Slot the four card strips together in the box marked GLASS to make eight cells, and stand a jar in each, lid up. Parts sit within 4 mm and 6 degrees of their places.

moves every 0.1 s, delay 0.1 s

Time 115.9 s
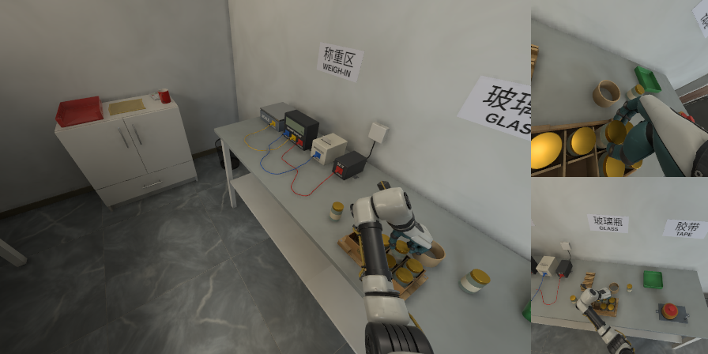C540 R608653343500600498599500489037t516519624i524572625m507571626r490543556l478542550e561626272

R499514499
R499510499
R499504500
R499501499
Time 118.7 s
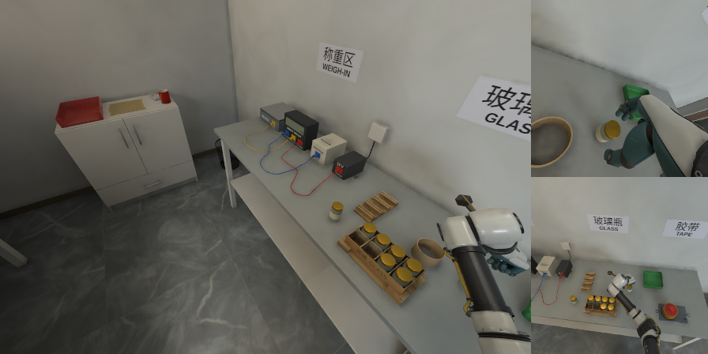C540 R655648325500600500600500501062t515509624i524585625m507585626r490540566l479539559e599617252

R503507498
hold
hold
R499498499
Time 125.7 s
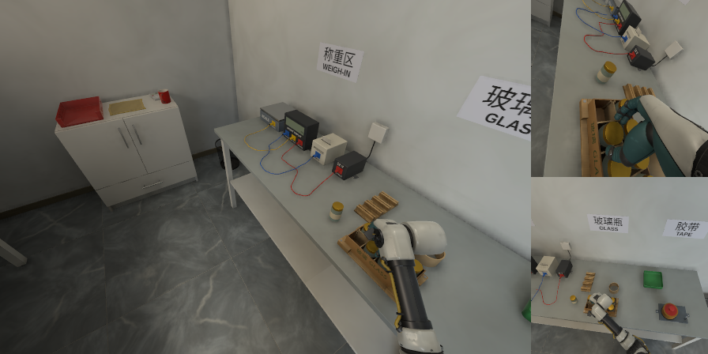C540 R590654349501600501510499599056t515511625i524582626m507582626r490542558l478541552e571633253

R480477549500496500500r500500504l500499503
R477489557500495500500r500500502
R476496561500495500500t500501500r500500502l500500502
R476498560500496500500t500501500
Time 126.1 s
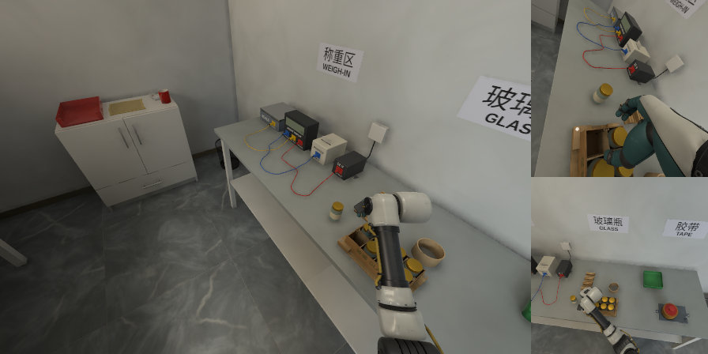C540 R583647368500600500505500600062t515508624i524585626m507585626r490541562l478540556e561625275

R477500557500496500500r500500502
R479503551501496500500r500500502l500500502
R485508535
R492511518r500499501
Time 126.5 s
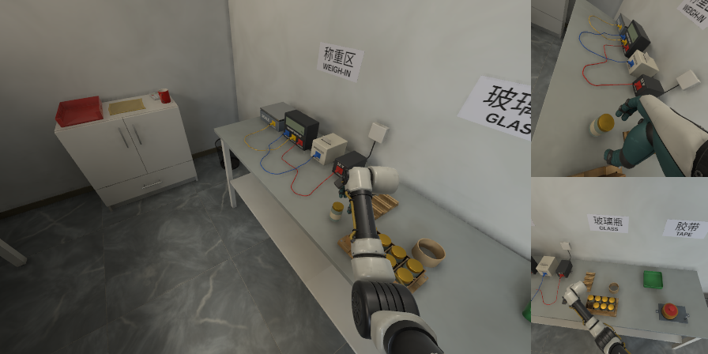C540 R575648388500600499499501600062t515509624i524585626m507585626r490541565l478539558e556614289

R498509505l501500501
R499503500501500500500
R499499499
hold
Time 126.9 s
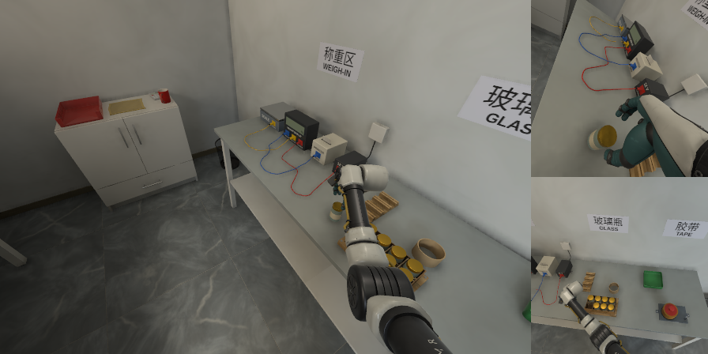C540 R574651393500600500499500600062t515509624i524585626m507585626r490540566l479539560e554610292

hold
R499505499t500505500i500495500m499495500
R499511499
R499516498i500495500m500495500
R499515499t500504500i500495500m500495500
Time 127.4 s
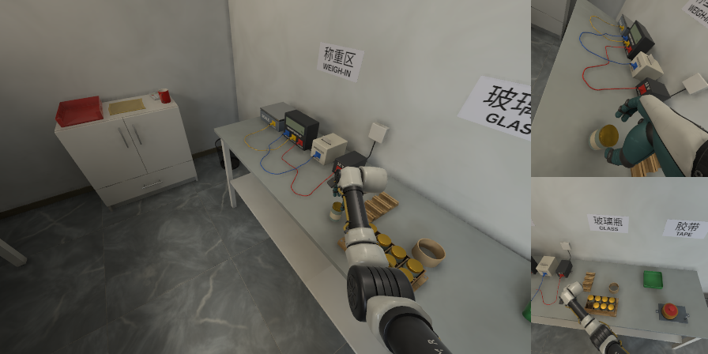C540 R574654393500600500499500600055t515512624i524581626m506582626r490540566l479539560e554610292

R499513499t500504500i500495500m500494500
R499509499t500504500i500494500m500494500
R499504499t500504500i500494500m500494500
Rt500504500i500494500m500494500
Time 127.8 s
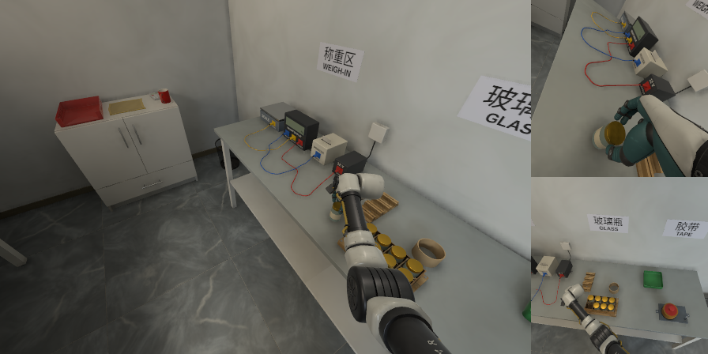C540 R574660393500600500498500600042t515517625i524574626m506574626r490540566l479539560e554611292

Rt500499500i500494500m500494500
Rt500503499i500498499m500498499
Rt501511498i499496499m500497498r500500498l500500498
Rt501519497i499495499m500495498r500500497
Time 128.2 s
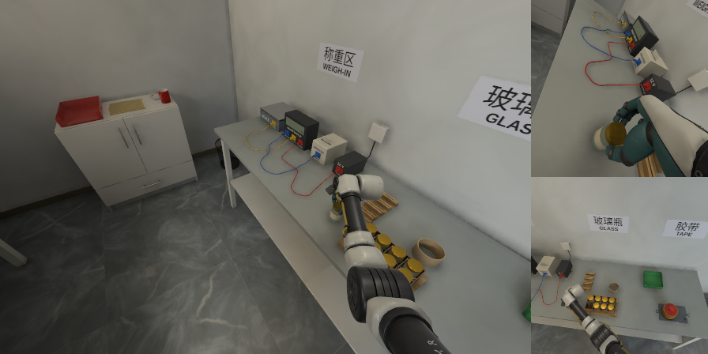C540 R574660393500600500499500600039t515517624i524571625m506571625r490540565l479539559e554610292

Rt501519497i499492499m500493498r500500497l501500497
R499496499t501518497i499490498m500491498r500500497
R499489499m500490497r500500497l501500498
R499479499r500500497l500500498
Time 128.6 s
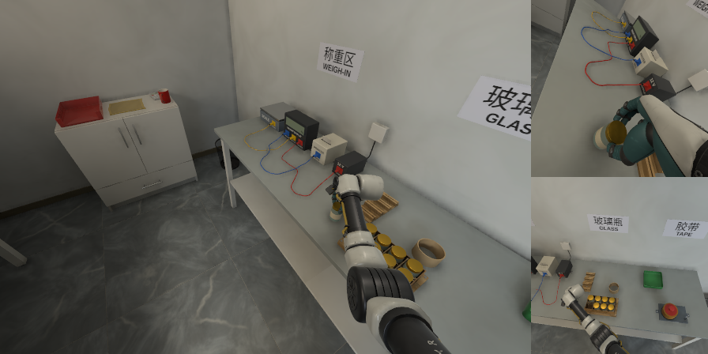C540 R574659393500600500499500600037t515519624i524571626m506571626r490540562l479539556e554611292

R499463499r500500497l500500498
R499451498
R501445492500501499500t502518496r500501497l500501498
R504447483500502500500
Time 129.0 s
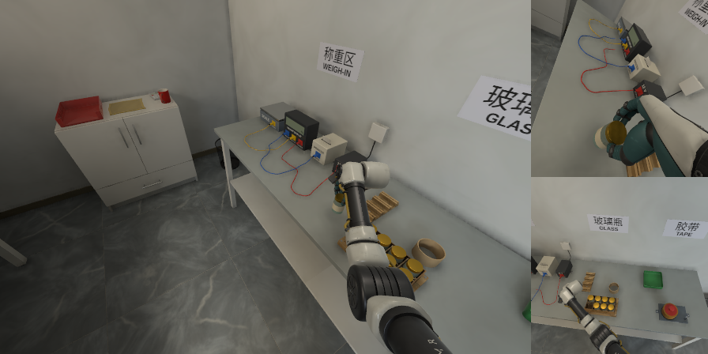C540 R574643392500600501499499600037t515519624i524571626m507571626r490540559l479540554e554610292

R509462467500504500500
R514478452499505500500r499501499l500501498
R516493443499505500500
R516499442499505500500
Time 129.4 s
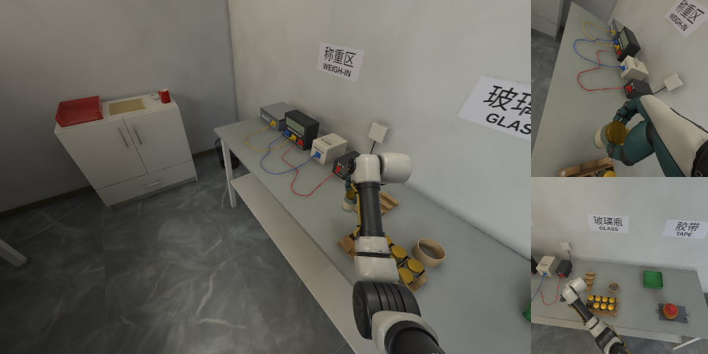C540 R578632379500600501504499600037t515519624i524571626m507571626r490541557l478541552e557615287

R514509448499505500500r500502499
R512518457499504500500
R507522474
R502519489500501500500
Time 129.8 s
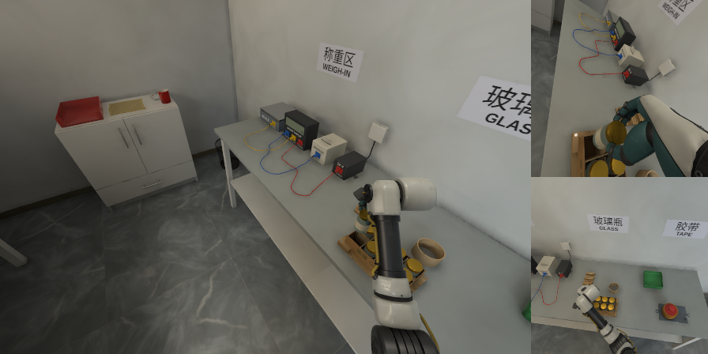C540 R583637360500600501510499599037t515519624i524571626m507571626r490543556l478541551e563627271

R499511498
hold
hold
hold
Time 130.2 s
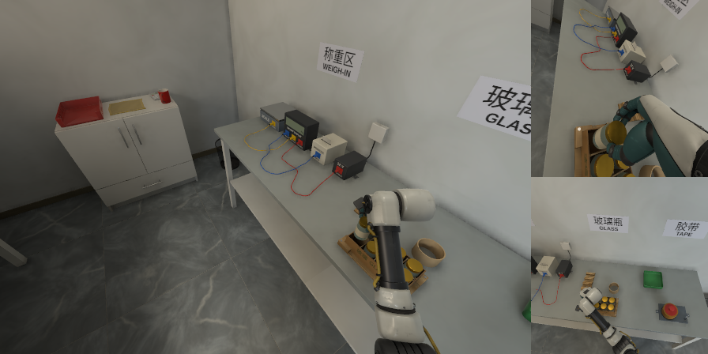C540 R583642359500600501511499599037t515519624i524571626m507571626r490543556l478541551e564629266

R499502499
R499507499
R499509499
R499508499
R499509499501500500500
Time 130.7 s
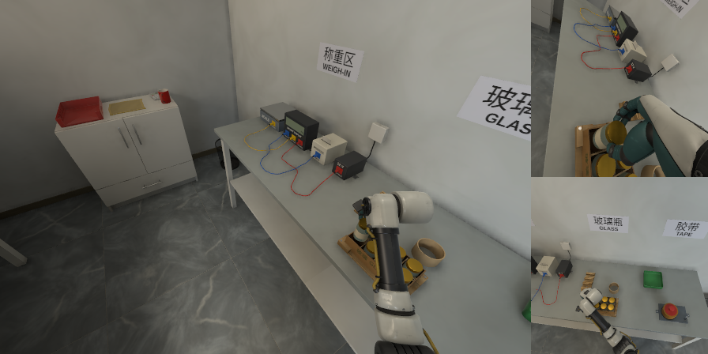C540 R583644359500600501511499599037t515519624i524571626m507571626r490543556l478541551e564630265

R498512499
R499516499
R499519499
R499520499
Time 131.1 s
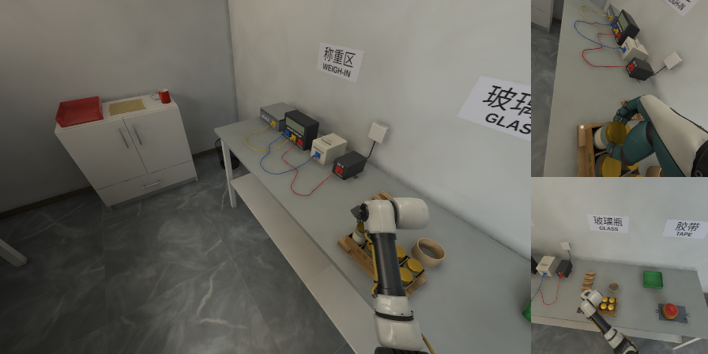C540 R583651359500600501511499599037t515519624i524571626m507571626r490543556l478541551e563631263

R499518499
R499514499500500500500
R499510499
R498505499
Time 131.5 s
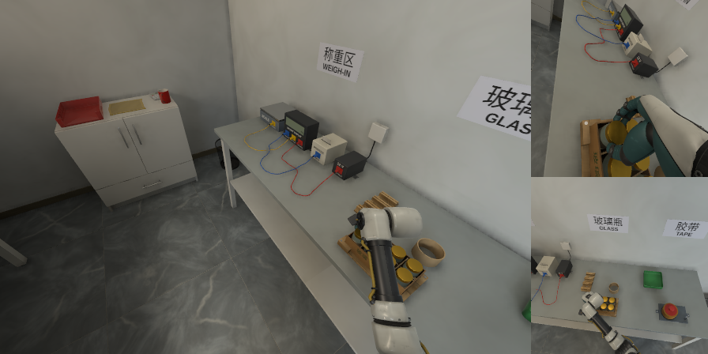C540 R583658359500600501511499599037t515519624i524571626m507571626r490543556l478541551e562632261

hold
hold
R499498500
hold
hold
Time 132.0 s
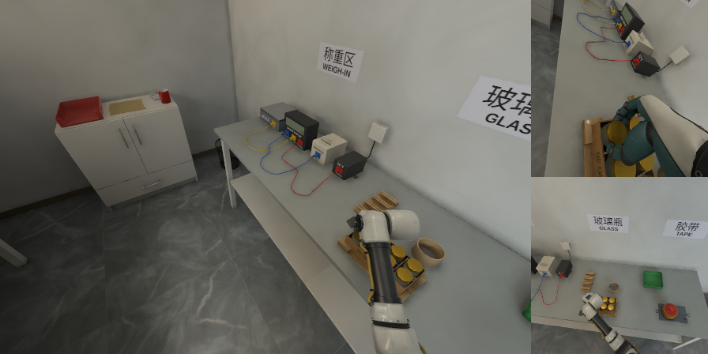C540 R583659359500600501511499599037t515519624i524571626m507571626r490543556l478541551e562632261

R499499499t501509499i499495499m500495499
Rt499500500i500499500m500499500
Rt500498500i500502500m500502500
R499496499t500496500i500504500m500504500
R499488499t500491500i500513500m500512500r500499502l500499501
R499475499t500490500i500513500m500514500r500497503l501497503
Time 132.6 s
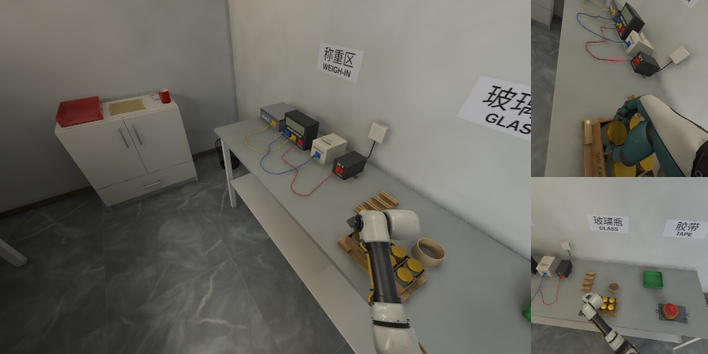C540 R583659359500600501511499599044t515515624i524574626m507574626r490543556l478541551e562632261

R497458498t500495500i500509500m500509500r500498506l501498505
R492446496r500499504
R480449489499500500500i499500500
R469461483r500500502l500500502
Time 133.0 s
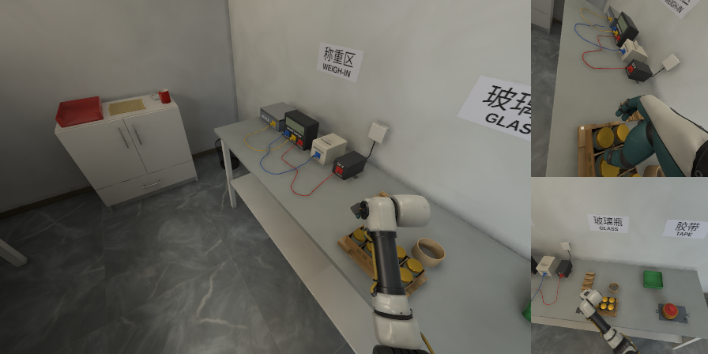C540 R580641358500600501511499599062t515508624i524585626m507585626r490540562l479539556e561630266

R468478482r500500502
R474491486r500500502l500500502
R485498491r500500502
Rr500500502l501500502
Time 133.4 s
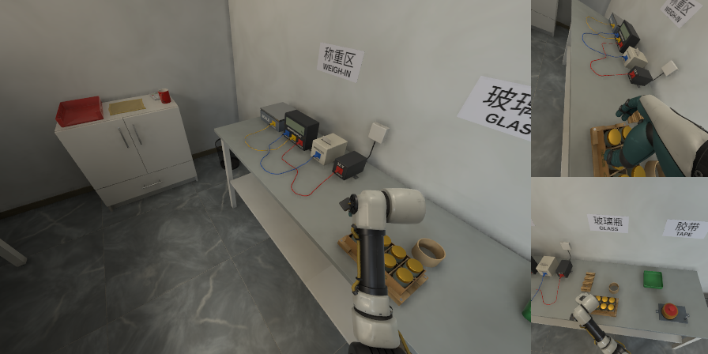C540 R570635352500600501511500599062t515508624i523585626m507585626r490540564l478539558e551632266

Rr500500502
hold
hold
hold
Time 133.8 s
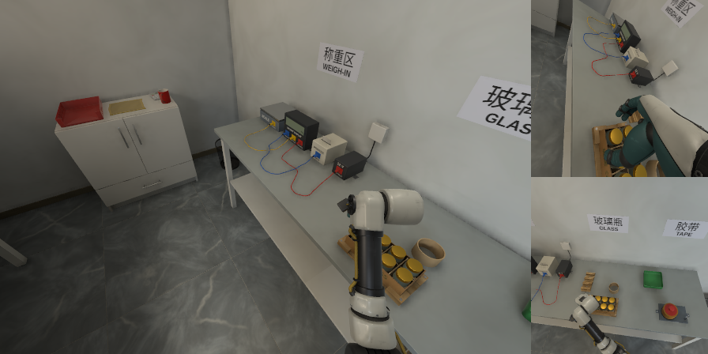C540 R570635352500600500511500599062t515508624i523585626m507585626r490540566l479539559e550632265

hold
hold
hold
hold
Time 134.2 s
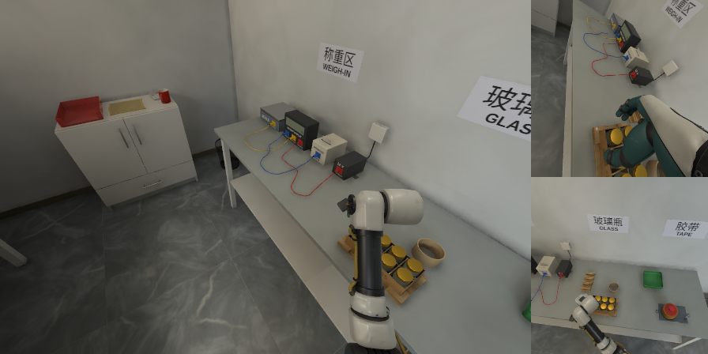C540 R570635352500600500511500599062t515508624i523585626m507585626r490540566l479539559e550632266

hold
hold
hold
hold
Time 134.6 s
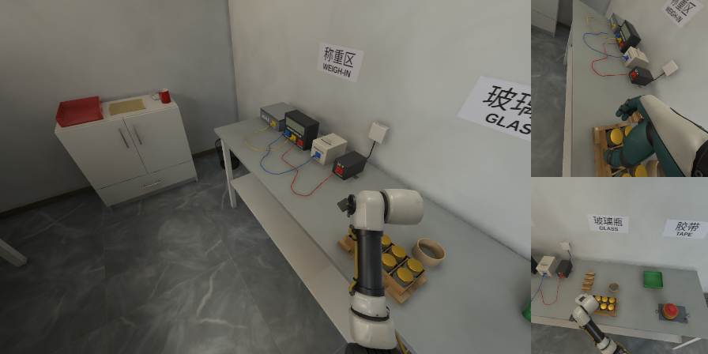C540 R570635352500600500511500599062t515508624i523585626m507585626r490540566l479539559e550632266

done
